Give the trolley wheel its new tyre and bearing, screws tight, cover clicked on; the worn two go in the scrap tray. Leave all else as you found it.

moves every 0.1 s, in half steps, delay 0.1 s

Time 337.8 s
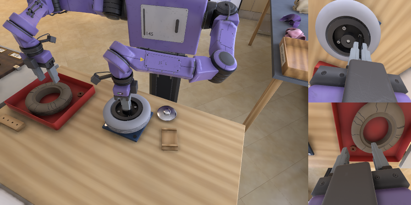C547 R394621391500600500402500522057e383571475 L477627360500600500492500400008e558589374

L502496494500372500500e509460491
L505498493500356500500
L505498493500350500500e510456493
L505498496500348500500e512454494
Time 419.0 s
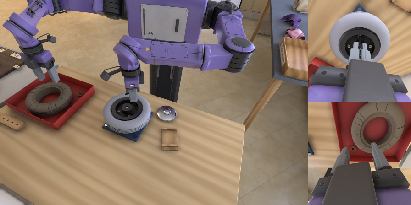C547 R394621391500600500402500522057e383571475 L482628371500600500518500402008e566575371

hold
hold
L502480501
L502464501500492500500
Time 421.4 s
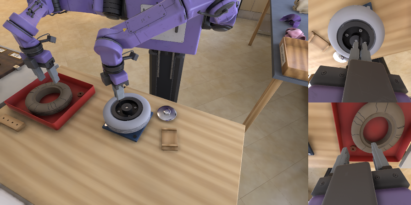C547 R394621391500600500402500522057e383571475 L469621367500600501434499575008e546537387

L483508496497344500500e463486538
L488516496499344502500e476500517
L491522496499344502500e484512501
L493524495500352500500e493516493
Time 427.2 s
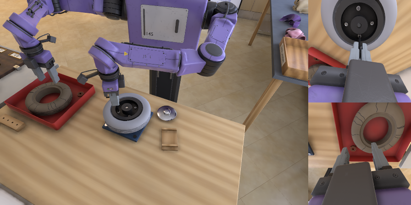C547 R394621391500600500402500522057e383571475 L465627365500600500507500400008e548584376

L502490497500412500500e503474495
L503496495500368500500e505466493
L505498493500348500500
L506500495500340500500e510454493
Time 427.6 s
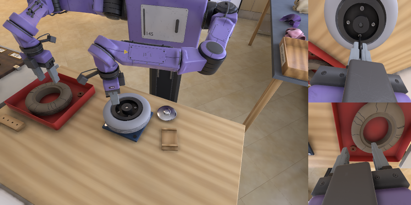C547 R394621391500600500402500522057e383571475 L465626365500600500535500406008e548581376

L506498495500338500500e512456494
L507498497500336500500e510454497
L508498499500336500500
L509500501500336500500e508452499
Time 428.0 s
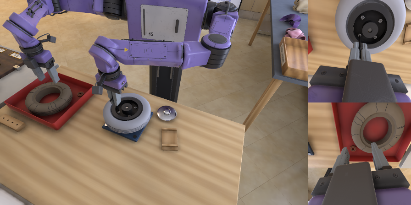C547 R394621391500600500402500522057e383571475 L466626364500600500594500466008e550574375

L508500503500336500500e509450501
L507500505502336501500e503454502
L505500503502336501500e503446507
L504498505500336500500e496450509
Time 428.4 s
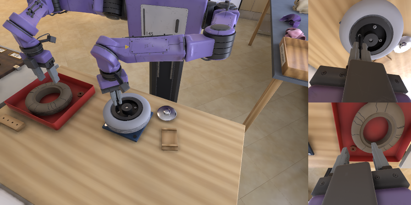C547 R394621391500600500402500522057e383571475 L467626365500600500585500552008e551566375

L503498507501336498500
L501498508501336498500
L500498507500334500500e489446519
L498498506500334500500
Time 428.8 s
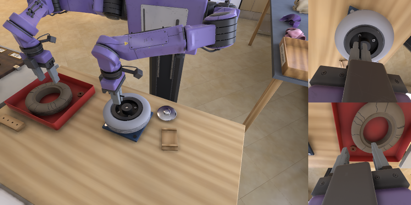C547 R394621391500600500402500522057e383571475 L468626366500600500514500599008e550558377

L497500505500336500500e483452524
L495500504500336500500
L495500504500336500500e478452531
L494498501500336500500
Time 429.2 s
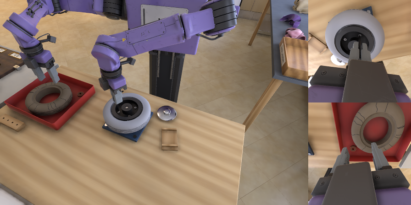C547 R394621391500600500402500522057e383571475 L467626367500600500431500572008e547549381

L493498500500336500500e474458536
L494498498500336500500
L494500498499344502500
L495500497499386502500
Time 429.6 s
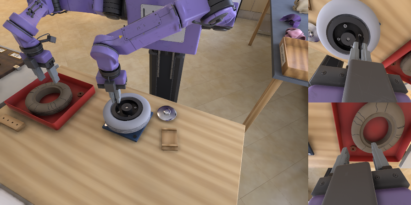C547 R394621391500600500402500522057e383571475 L466626367500600500400500492008e543542386

L498498496499434502500
L500498497
L501500498500490500500
hold
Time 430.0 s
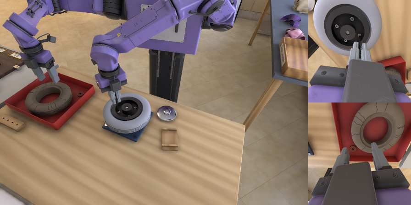C547 R393621391500600500402500522057e383571475 L466626366500600500416500446008e540538390

hold
hold
L500500503
L500502503e503506495
L500510503
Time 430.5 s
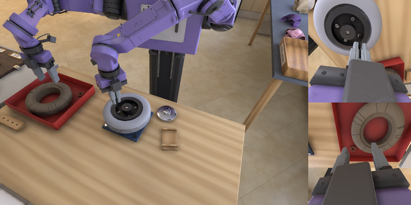C547 R393621391500600500402500522057e383571475 L466626366500600500417500444008e539538391

L502516501
hold
hold
hold
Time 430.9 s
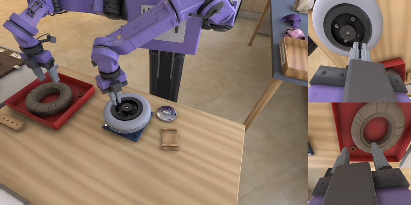C547 R394621391500600500402500522057e383571475 L466627367500600500417500444008e540540390

L500502500
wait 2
L502500501500548500500
L505500503500598500500e521520474
L508498503500638500500
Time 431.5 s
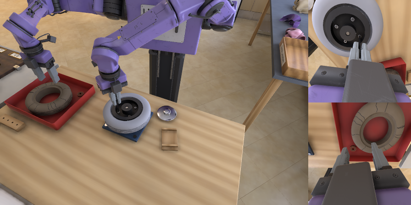C547 R394621391500600500402500522057e383571475 L466628367500600500414500448008e540540390

L509498501500656500500e533540457
L508498499500660500500e532546459
L508498496500662500500
L506500495500662500500e527550465
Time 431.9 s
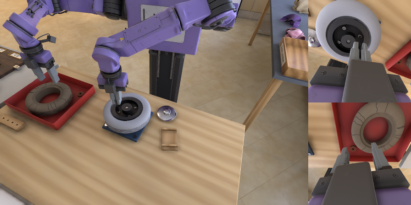C547 R394621391500600500402500522057e383571475 L467628367500600500403500524008e545545384

L506500495500664500500e525552469
L505500493500664500500e520554472
L503500492500664500500e517558476
L501500491500664500500e512558479
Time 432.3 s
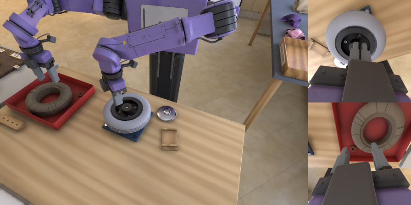C547 R393621391500600500402500522057e383571475 L468628366500600500458500591008e549553379

L500500493500664500500e509554484
L499500492500664500500
L497500493499664502500e503552490
L496500495499664502500
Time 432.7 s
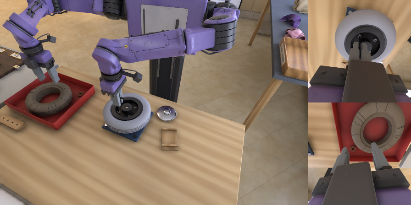C547 R394621391500600500402500522057e383571475 L468628365500600501544499590008e550562376

L495500497499664502500e502554494
L494500498500664500500
L493500500500664500500e494552498
L492502501500664500500
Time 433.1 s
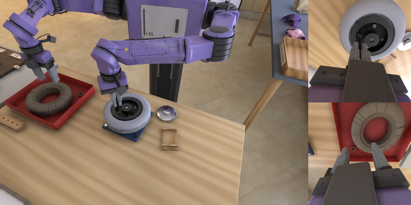C547 R394621391500600500402500522057e383571475 L467627364500600500597500522008e550570375

L493502503502664501500e495554504
L495502504502664501500
L495502504500664500500e493550507
L495502507500664500500
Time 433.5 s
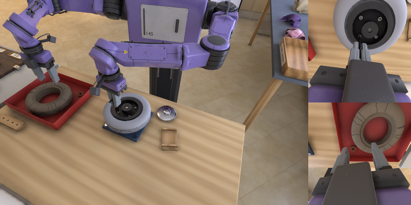C547 R394621391500600500402500522057e383571475 L466628364500600500579500438008e549577375

L497500508500656500500e494542508
L498494506500614500500e498528506
L500488503500558500500
L501486498500480500500
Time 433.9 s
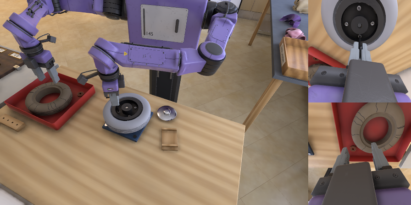C547 R393621391500600500402500522057e383571475 L465628365500600500508500400008e548583376

L502490497500414500500e503474495
L503496495500368500500e505464493
L505498493500348500500
L505498493500340500500e509456494
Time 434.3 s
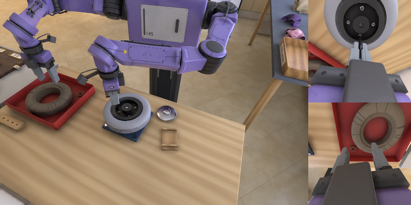C547 R394621391500600500402500522057e383571475 L465626365500600500534500406008e548580376

L506498495500338500500e512452497
L507498497500336500500e510456497
L508498499500336500500
L507500500500336500500e507452500
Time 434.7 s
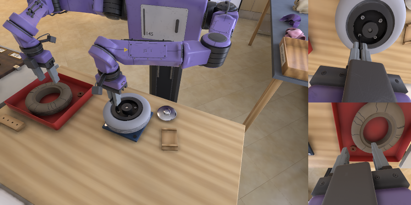C547 R394621391500600500402500522057e383571475 L466626364500600500594500466008e549573375

L509500501500336500500
L508500503500336500500e507448505
L507498505500336500500e503450507
L505498506500336500500e499452509
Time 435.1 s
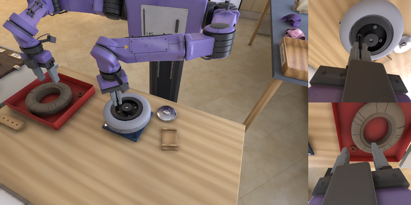C547 R394621391500600500402500522057e383571475 L467626364500600500586500552008e551565375

L503500507500336500500e495448514
L501500508500334500500
L500500507502334501500e488444521
L500498507502336501500
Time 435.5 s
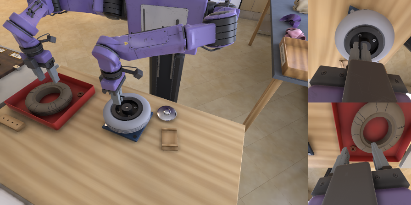C547 R394621391500600500402500522057e383571475 L468626366500600500513500599008e550557377

L498498506502336501500e483450524
L497498505500336500500
L495498504500336500500e475454531
L493498503500336500500
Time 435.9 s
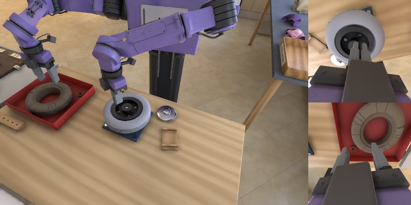C547 R394621391500600500402500522057e383571475 L468626367500600500431500572008e547548381

L492500501500336500500e470460538
L492500497500336500500
L492498497500344500500
L495498497500384500500e478476531
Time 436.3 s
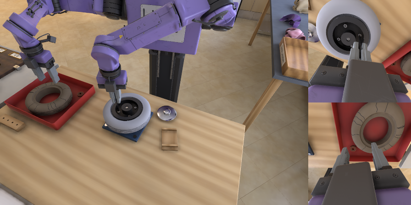C547 R394621391500600500402500522057e383571475 L466626367500600500400500492008e542541387

hold
hold
hold
hold
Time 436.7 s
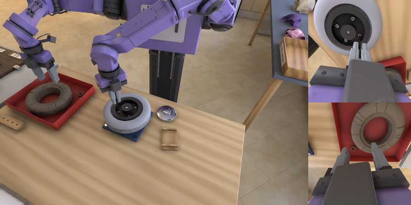C547 R393621391500600500402500522057e383571475 L466626367500600500416500445008e539538391

hold
hold
L500506500
L500514500
hold
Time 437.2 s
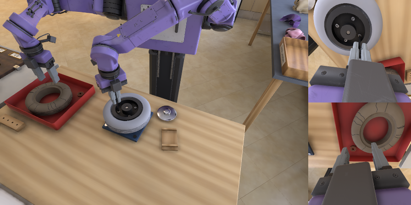C547 R394621391500600500402500522057e383571475 L466626367500600500417500444008e539539391

hold
hold
hold
hold
L503500502500548500500
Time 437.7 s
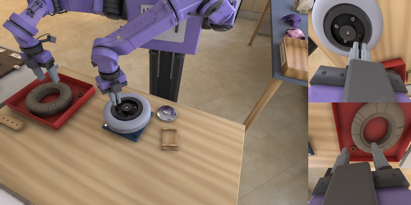C547 R394621391500600500402500522057e383571475 L466628367500600500417500444008e539539391

L506500502500598500500e523520472
L508500503500638500500
L509500501500656500500e536540457
L508500499502660501500e535544458
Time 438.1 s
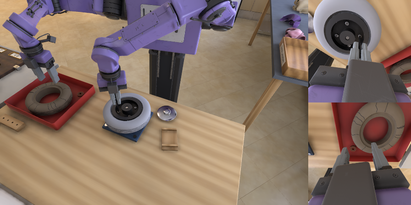C547 R393621391500600500402500522057e383571475 L466628367500600500400500491008e541541388

L507500497502662501500
L506500495500662500500e528550464
L506500495500664500500e526554467
L505500493499664502500e524554470
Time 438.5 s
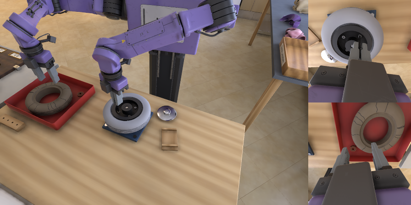C547 R393621391500600500402500522057e383571475 L467628367500600500430500571008e546548381

L503500492499664502500e519556474
L500500493499664502500e515554479
L500500493500664500500
L497502493500664500500e507552487
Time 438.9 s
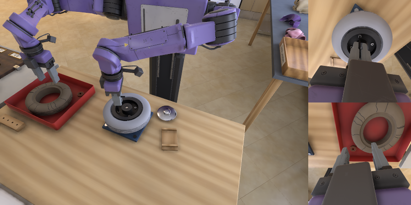C547 R394621391500600500402500522057e383571475 L468628366500600500512500599008e550557377

L497502493500664500500e505556489
L496502495499664502500
L495502497499664502500e497554493
L494500498499664502500
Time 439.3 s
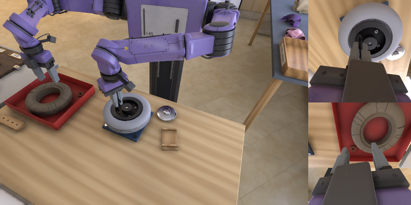C547 R394621391500600500402500522057e383571475 L467628365500600500585500553008e550565375

L493500500500664500500e496552499
L493500500500664500500
L493502503500664500500e490552503
L495502504500664500500
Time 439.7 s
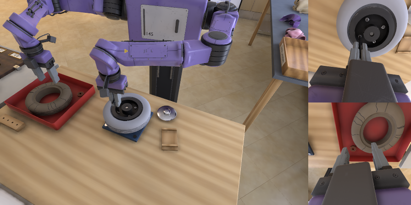C547 R394621391500600500402500522057e383571475 L466628364500600500595500467008e550573375

L497502505500664500500e494550505
L495502507502664501500
L497500508502656501500e493542507
L498494506500616500500e495530507
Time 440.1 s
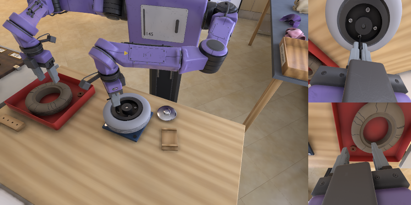C547 R394621391500600500402500522057e383571475 L465628365500600500534500406008e549580376

L500488503500560500500
L500486500500480500500
L502490497500412500500e503472495
L502496494500368500500e509464494
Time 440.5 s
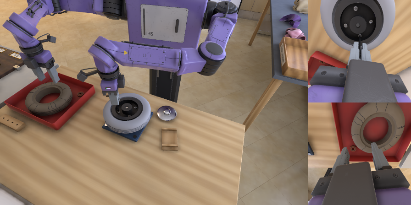C547 R394621391500600500402500522057e383571475 L465626366500600500508500400008e548583376

L505498493500348500500
L505498493500340500500e509454494
L506498495500338500500e508454496
L507498497500336500500e507454497
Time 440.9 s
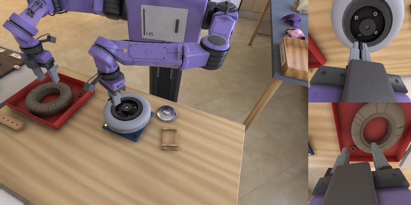C547 R394621391500600500402500522057e383571475 L466626365500600500578500437008e549576375

L508500499500336500500
L509500501500336500500e507452500
L509500501500336500500e503452502
L508500503500336500500e501450506
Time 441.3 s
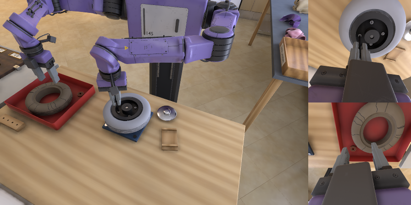C547 R394621391500600500402500522057e383571475 L467626364500600500598500521008e550569375

L507498505502334501500e497446508
L504498505502334501500e495446511
L503498507502336501500
L503500507500336500500e490446517
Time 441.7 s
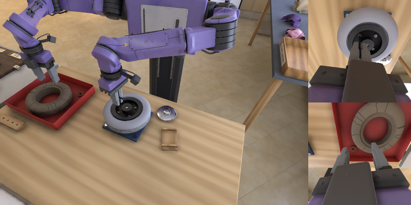C547 R394621391500600500402500522057e383571475 L468626365500600500545500589008e551561376

L500500507500336500500
L498500506501336498500e481448526
L498498506500336500500
L497498505500336500500e478452531
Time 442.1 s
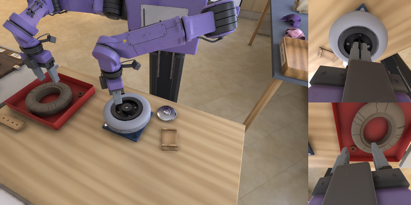C547 R394621391500600500402500522057e383571475 L468626366500600500459500591008e548552379

L495498504500336500500
L493500503502336501500e473458535
L493498500500336500500
L493498500500336500500e471462541
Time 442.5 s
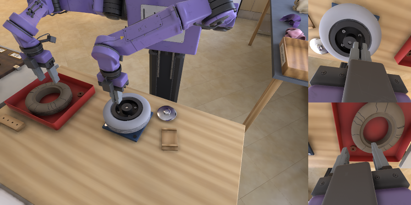C547 R394621391500600500402500522057e383571475 L467626367500600500403500525008e544544384

L495498497500344500500
L495500497499384502500
hold
hold
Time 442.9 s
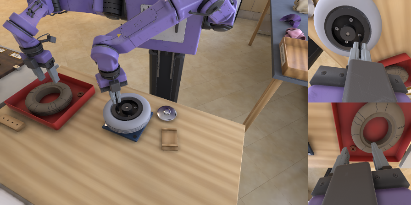C547 R393621391500600500402500522057e383571475 L466626367500600500413500451008e540538391

L501498498500490500500
hold
hold
hold
L500510500
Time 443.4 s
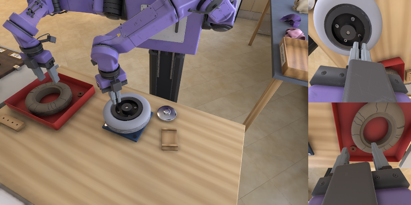C547 R394621391500600500402500522057e383571475 L466626366500600500417500444008e539538392

L502516501
L502516501
hold
L500504500
